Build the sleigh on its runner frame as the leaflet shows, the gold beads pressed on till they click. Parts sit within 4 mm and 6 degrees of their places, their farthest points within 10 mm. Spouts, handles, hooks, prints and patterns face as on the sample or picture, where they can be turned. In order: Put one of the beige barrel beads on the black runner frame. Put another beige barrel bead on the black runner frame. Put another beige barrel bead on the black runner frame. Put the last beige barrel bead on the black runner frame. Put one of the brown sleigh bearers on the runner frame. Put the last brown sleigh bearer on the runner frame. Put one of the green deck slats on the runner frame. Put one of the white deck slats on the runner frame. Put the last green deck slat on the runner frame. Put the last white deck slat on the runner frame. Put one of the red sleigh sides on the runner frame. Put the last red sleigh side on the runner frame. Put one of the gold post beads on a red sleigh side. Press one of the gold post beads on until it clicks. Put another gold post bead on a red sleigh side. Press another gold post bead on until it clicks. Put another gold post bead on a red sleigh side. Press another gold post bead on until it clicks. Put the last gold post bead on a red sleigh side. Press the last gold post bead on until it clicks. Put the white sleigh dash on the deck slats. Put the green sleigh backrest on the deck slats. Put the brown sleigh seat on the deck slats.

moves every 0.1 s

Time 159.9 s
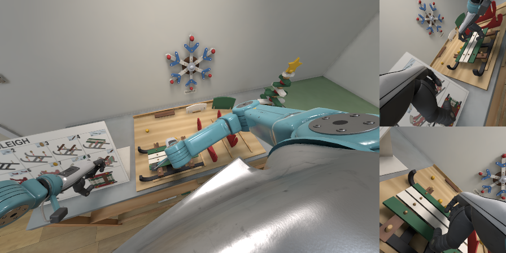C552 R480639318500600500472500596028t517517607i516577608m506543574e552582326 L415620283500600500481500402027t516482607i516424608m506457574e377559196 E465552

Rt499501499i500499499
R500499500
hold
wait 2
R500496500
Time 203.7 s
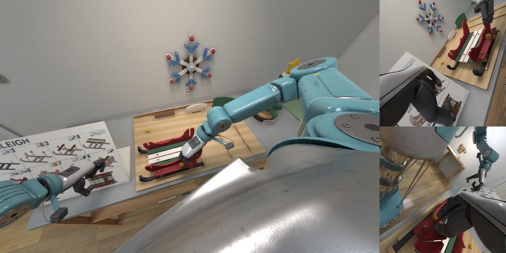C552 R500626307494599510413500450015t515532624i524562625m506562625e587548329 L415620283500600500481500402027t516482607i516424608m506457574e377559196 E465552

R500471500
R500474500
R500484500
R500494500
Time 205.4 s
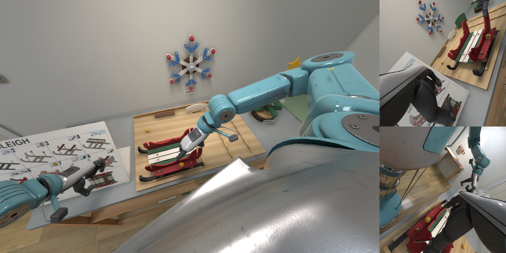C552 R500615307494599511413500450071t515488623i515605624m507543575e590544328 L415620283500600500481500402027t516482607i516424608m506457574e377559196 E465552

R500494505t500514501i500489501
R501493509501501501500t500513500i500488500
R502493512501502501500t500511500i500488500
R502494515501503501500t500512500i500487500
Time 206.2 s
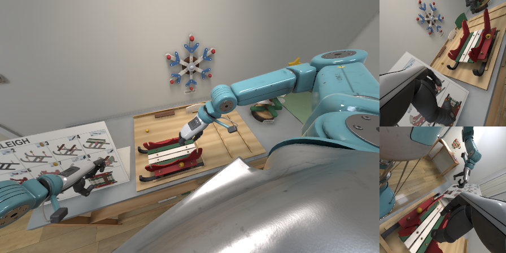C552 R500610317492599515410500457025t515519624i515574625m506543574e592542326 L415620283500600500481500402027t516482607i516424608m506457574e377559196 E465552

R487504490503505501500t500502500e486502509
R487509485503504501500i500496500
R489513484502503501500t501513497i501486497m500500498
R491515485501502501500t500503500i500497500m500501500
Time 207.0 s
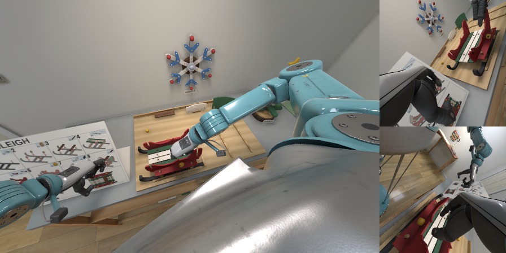C552 R491622306492598521406500465021t515522624i516572626m506543574e581551332 L415620283500600500481500402027t516482607i516424608m506457574e377559196 E465552

R497521494
R498520496
R499517497501500501500
R499515498
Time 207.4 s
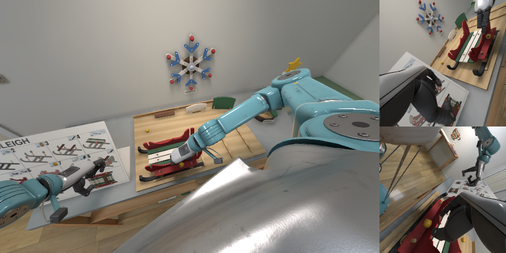C552 R490629305492597521406500466021t515522624i516572626m506543574e578557331 L415620283500600500481500402027t516482607i516424608m506457574e377559196 E465552

R500513499
R500511500
R500508500
R500505500
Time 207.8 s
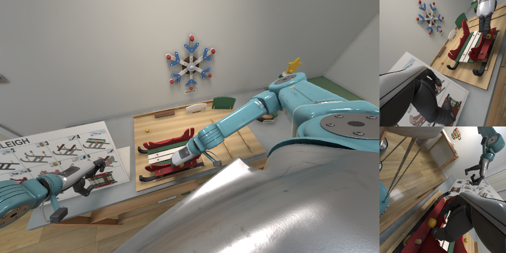C552 R490634305492597521406500466021t515522624i516572626m506543574e578560331 L415620283500600500481500402027t516482607i516424608m506457574e377559196 E465552

hold
hold
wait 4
R501504499500501499500
R502507499499501499500
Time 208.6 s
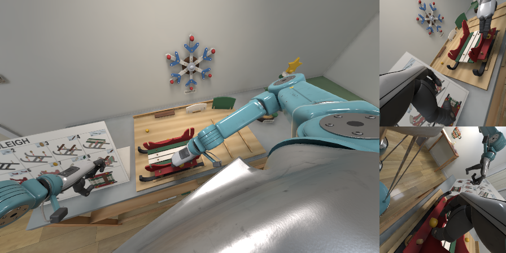C552 R490635304493597522406500466021t515522624i516572626m506543574e578561330 L415620283500600500481500402027t516482607i516424608m506457574e377559196 E465552

R501509499
R501509500t500502500i500497500
R500508500t500504500i500495499m500500499
R500506500t500502500i500498500m500501500
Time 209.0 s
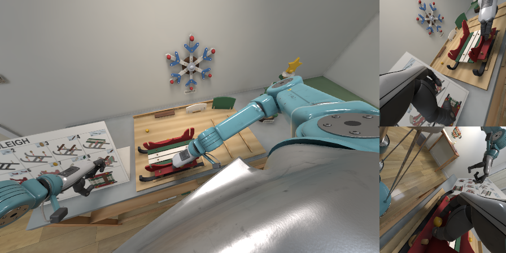C552 R491639304493598521406500466017t515524624i516569625m506543574e577563330 L415620283500600500481500402027t516482607i516424608m506457574e377559196 E465552

R500504500m500501500
Rm500500501
R500500500
Rt500502500i500496500
Rt500508500i500494500
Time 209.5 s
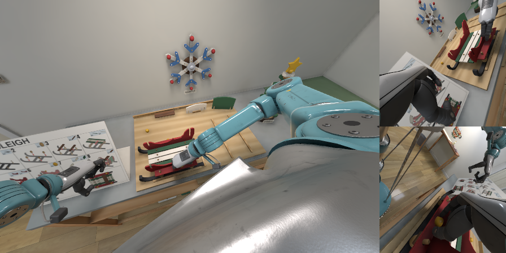C552 R491640304493598521406500466017t515525624i516569626m506544575e577563330 L415620283500600500481500402027t516482607i516424608m506457574e377559196 E465552

Rt500509500i500494499
Rt500504500i500494500
Rt500500499i500496499m500500499
Rt500503498i500493498m500500497
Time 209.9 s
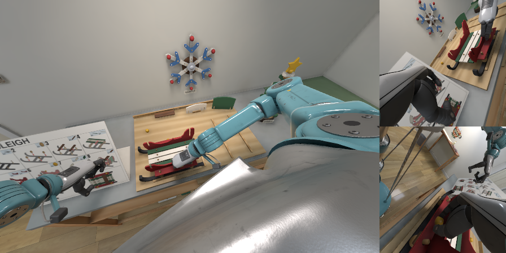C552 R491640304493598521406500466010t515529625i515564626m506544575e577563330 L415620283500600500481500402027t516482607i516424608m506457574e377559196 E465552

Rt500504499
Rt501507499m500500497
Rm500500497
Rt501506499m500500497
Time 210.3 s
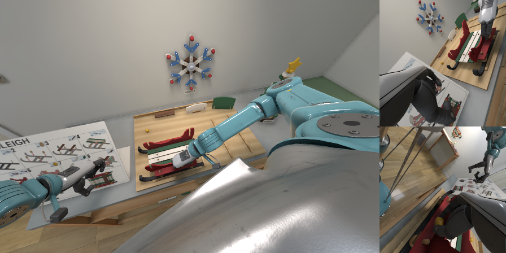C552 R491640304493598521406500466009t515529624i515563625m506544571e577563330 L415620283500600500481500402027t516482607i516424608m506457574e377559196 E465552

Rt500505499i501495499m500500497
R500498500
R500486501m500500497
R500472504e503481506
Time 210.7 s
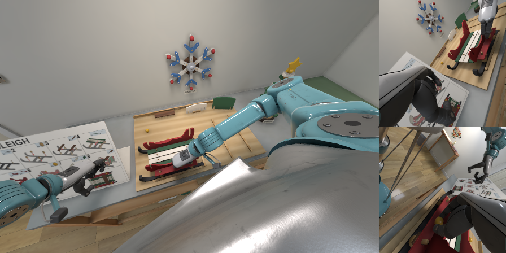C552 R491639304493598521406500466008t515530624i516562625m507544568e578562330 L415620283500600500481500402027t516482607i516424608m506457574e377559196 E465552

R499459511
R499454519499499500500
R504459530498499499500
R510467540497500499500
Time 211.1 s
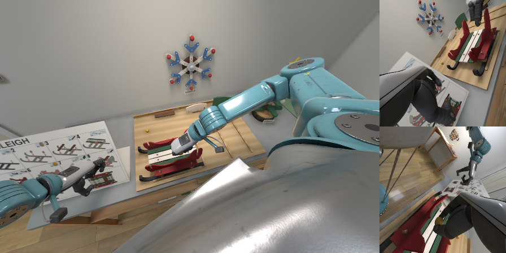C552 R491619312493598520406500465008t515530624i516562625m507544566e582548332 L415620283500600500481500402027t516482607i516424608m506457574e377559196 E465552

R518478545497500499500
R526488545497500499500
R534496542497499499500
R539500539497499499500
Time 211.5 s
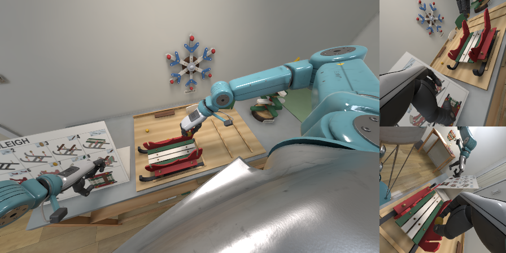C552 R502613331494599515406500465008t515530624i516562625m507544566e593540326 L415620283500600500481500402027t516482607i516424608m506457574e377559196 E465552

R542503535498499499500
R544506532498499499500
R546509530t500505499
R547512527499500499500
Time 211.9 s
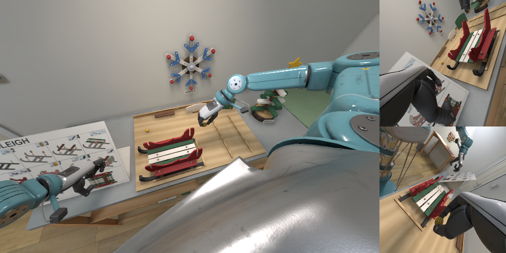C552 R521615345495599512406499465008t515530624i516562625m507544566e602540319 L415620283500600500481500402027t516482607i516424608m506457574e377559196 E465552

R547515525499500499500
R546518524498499499500
R545522522
R544527520499500499500
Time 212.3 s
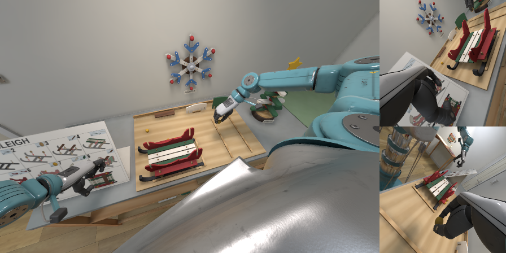C552 R541623355495599510407499464007t515531624i516562625m507544566e604540316 L415620283500600500481500402027t516482607i516424608m506457574e377559196 E465552

R541532517
R536537515500499499500
R529542512500499499500e481513517
R521545509e478520517
